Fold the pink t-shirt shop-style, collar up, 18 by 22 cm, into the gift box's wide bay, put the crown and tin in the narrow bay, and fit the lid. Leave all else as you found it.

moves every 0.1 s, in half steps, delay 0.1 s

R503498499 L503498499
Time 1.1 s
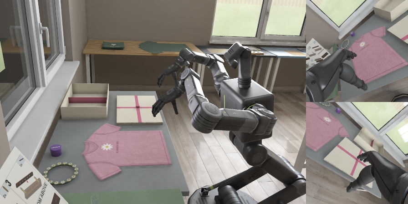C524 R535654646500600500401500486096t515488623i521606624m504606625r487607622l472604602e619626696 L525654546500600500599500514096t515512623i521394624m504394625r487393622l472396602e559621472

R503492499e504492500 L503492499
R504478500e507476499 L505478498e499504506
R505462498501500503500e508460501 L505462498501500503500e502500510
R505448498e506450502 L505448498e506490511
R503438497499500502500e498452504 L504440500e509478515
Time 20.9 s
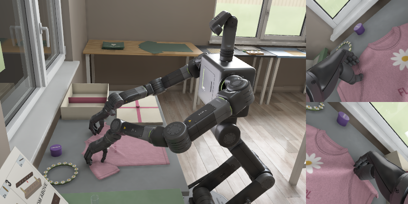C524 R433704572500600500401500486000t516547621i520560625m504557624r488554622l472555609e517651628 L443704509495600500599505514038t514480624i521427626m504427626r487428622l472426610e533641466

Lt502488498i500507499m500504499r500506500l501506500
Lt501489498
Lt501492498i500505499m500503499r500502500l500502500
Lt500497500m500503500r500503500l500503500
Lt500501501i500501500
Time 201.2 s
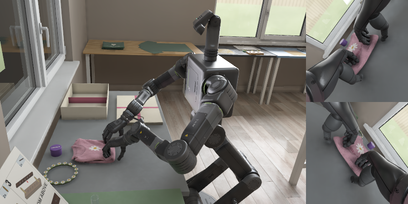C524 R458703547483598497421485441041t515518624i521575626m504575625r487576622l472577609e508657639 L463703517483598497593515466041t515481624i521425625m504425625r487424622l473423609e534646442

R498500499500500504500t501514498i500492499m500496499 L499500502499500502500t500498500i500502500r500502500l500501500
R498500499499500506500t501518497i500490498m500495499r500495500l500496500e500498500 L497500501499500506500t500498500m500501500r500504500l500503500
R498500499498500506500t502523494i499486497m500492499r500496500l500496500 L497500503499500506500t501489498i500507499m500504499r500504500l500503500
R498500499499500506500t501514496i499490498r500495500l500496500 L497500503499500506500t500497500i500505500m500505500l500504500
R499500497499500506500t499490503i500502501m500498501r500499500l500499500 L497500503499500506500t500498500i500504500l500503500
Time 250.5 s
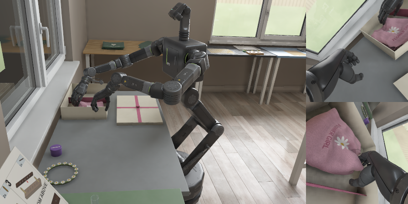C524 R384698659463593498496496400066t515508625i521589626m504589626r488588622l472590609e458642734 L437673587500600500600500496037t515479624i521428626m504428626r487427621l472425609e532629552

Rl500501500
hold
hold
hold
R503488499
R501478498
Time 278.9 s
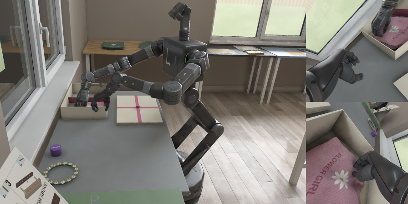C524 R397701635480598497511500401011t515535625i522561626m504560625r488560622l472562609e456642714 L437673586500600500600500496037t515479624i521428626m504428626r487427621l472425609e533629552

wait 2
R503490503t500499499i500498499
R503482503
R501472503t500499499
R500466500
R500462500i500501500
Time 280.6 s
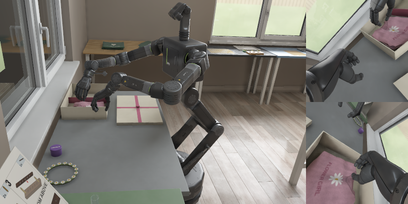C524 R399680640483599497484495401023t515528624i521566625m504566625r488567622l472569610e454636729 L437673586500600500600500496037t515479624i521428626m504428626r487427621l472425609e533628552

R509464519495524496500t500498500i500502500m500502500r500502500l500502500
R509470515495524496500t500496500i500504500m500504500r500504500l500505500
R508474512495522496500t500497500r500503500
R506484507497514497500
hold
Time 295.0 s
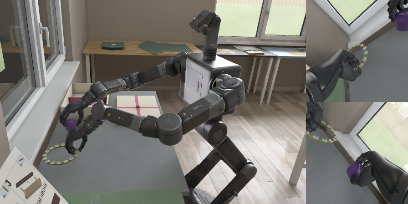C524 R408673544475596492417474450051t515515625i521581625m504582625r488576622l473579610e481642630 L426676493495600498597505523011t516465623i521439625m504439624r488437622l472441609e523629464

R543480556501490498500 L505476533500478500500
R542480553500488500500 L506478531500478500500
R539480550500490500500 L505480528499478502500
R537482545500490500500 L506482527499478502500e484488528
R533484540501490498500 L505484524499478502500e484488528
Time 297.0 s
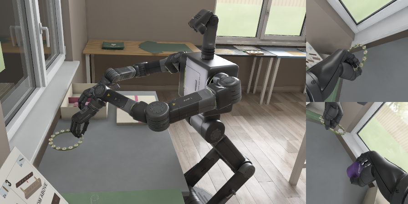C524 R421666574476597489424475440052t515515625i521581626m504583626r488576622l473579610e491635662 L424669515494600496585507552010t517465624i521439626m504440625r488438621l472442609e512626483

B500455471
L502496501 B500450467
B499446464
B499442462
B499439460
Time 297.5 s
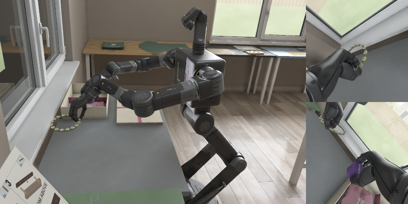C524 R415667619475597492417475450052t515515625i521581626m504583626r488576622l473579610e496635702 L410669560494600497591507541010t517465624i521439626m504440625r488438621l472442609e493626521

B499438459
Rt500510499m500498499 Lt500492498m500501500 B499436457
B499436457
B499437458
B498438459
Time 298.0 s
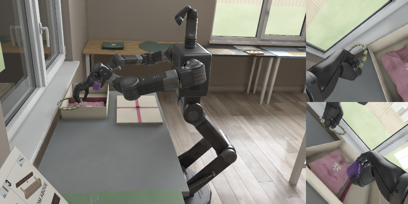C524 R416667669475597495411475462052t515515625i521581626m504582625r488576622l473579610e506635736 L403669612494600498596507528011t516465624i521439626m504439625r488437621l472442609e480626557

B499440460
B499444463
B499449466
R501496494 B499453469
B500458472
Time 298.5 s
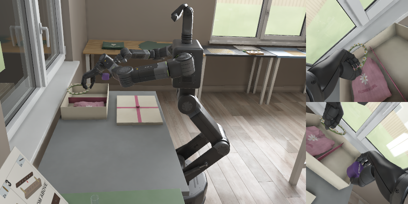C524 R424667720474597499407475475052t515515625i521581626m504583625r488576622l473579610e522635772 L403669664493600498599507514011t516465624i521439626m504439625r488437621l472442609e471626599

B500464476
B500471481
B500478486
L502498494502500501500 B500486490
B500493495
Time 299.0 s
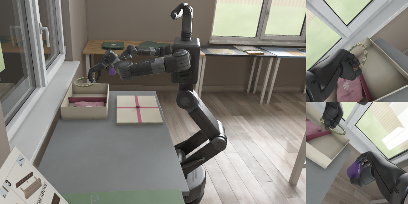C524 R431667748474597501405475483052t515515625i521581626m504583625r488576622l473579610e534635793 L406669695493600499600507506011t516465624i521439626m504439625r488437621l472442609e469626624

hold
hold
Lt501492497r499499500
L502496501
hold
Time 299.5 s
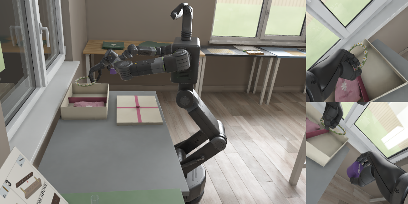C524 R432666750474597501405475483052t515515625i521581626m504583625r488576622l473579610e535635795 L406669697493600500600507505011t516464624i521439626m504439626r488437621l472442609e469626626

hold
hold
hold
L498504499497500501500
L496510505495500502500
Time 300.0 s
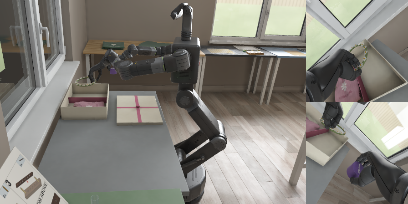C524 R432667751474597501405475483052t515515625i521581626m504583625r488576622l473579610e535635795 L406669698493600500600507505010t516464623i521439626m504439626r487436621l472442609e469626627

L492518508494500504500
L492520509494500504500
L491524507494500504500e503494528
L490526509495500502500e504490530
L491526505495500502500e506494527
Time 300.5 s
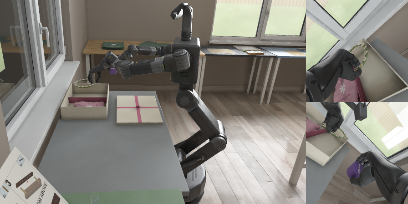C524 R432667751474597501405475483052t515515625i521581626m504583625r488576622l473579610e535635795 L404674700491599494599510504010t516464623i521439626m504439626r487436621l472442609e470626632

L496526505495500502500e509504526
L498528499497500503500e508510517
L501532498e508516512
L502536496e507518509
L503540499
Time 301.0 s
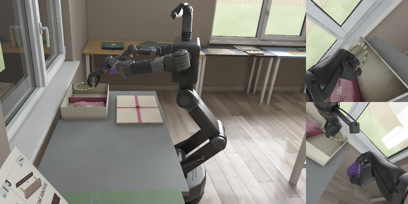C524 R432667751474597501405475483052t515515625i521581626m504583625r488576622l473579610e535635795 L403683701490599491599511504010t516464623i521439626m504439626r487436621l472442609e472628637

L501542498
L503542499
L503542497
L501540498
L502538496
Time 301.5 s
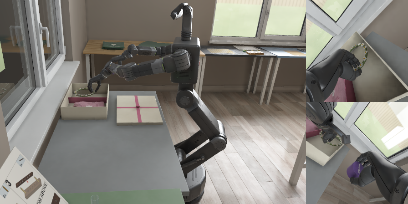C524 R432666751474597501405475483052t515515625i521581626m504583625r488576622l473579610e535635795 L403693701490599491599511504010t516464623i521439626m504439626r487436621l472442609e474632639

L503534499
L503528499
L501522498
L501510498
L503504497
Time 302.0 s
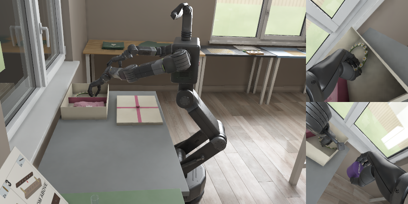C524 R432667751474597501405475483052t515515625i521581626m504583625r488576622l473579610e535635795 L402701701490599491599511504010t516464623i521439626m504439626r487436621l472442609e477636643

hold
hold
hold
L501500498
L501502498
L503506499
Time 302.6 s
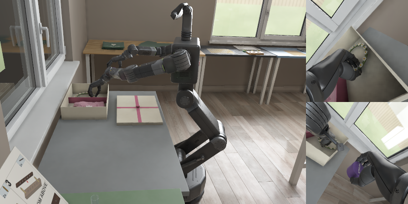C524 R432667751474597501405475483052t515515625i521581626m504583625r488576622l473579610e535635795 L402702701490599491599511504010t516464623i521439626m504439626r487436621l472442609e477636642

L503506497
L502504496
L502502496
L501500498
hold
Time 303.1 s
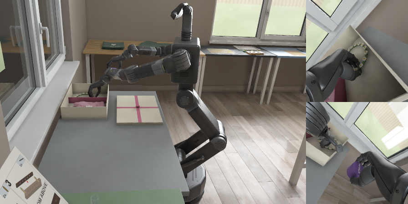C524 R432667751474597501405475483052t515515625i521581626m504583625r488576622l473579610e535635795 L403703701489599491599511504010t516464623i521439626m504439626r487436621l472442609e478637643

hold
Lt502491497i499508497m500502498
Lt502488496i499510496m500503498
Lt502491497i499508498
Lt501497499i500502499m500501500
Lt500501500i501499500m500499501r500499500l500499500
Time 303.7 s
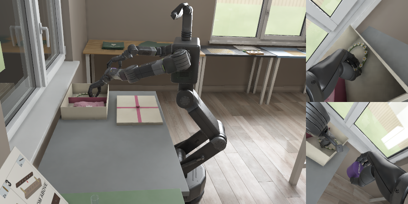C524 R432667751474597501405475483052t515515625i521581626m504583625r488576622l473579610e535635795 L403703701490599491599511504010t516464623i521439626m504439625r487436621l472442609e478637644

Lt500502500i501498500m500498501r500498500l500498500
Lt500503500i500498500m500497500r500497500l500497500
Lt500504500i500497500m500497500r500496500l500496500
Lt500505501i500497500m500497500
Lt500506501r500499500l500498500
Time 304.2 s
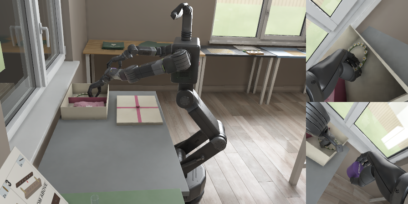C524 R432667751474597501405475483052t515515625i521581626m504583625r488576622l473579610e535635795 L403703701489599491599511504017t515466623i521434626m504435626r487432621l472438609e478637644

Lt500507501i500498500m500497500r500501500l500497500
Lt500512502i500496500m500495500r500498500l500491500
Rt500510499i499492499m501498500 Lt500513502
Lt500514502l501493500
Lt500512501
Lt500511501
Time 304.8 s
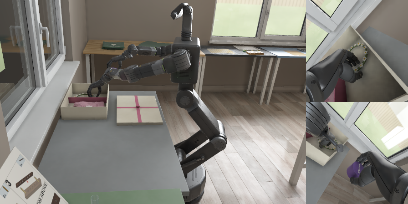C524 R432667751474597501405475483052t514515625i521580626m504583625r488576622l473579610e535635795 L402703701489599491599511504030t515475624i521430626m504430626r487430621l472428609e478637644

Lt500510501
hold
L503502497
L503494497t500506501
L503482497
L502462496t500503500
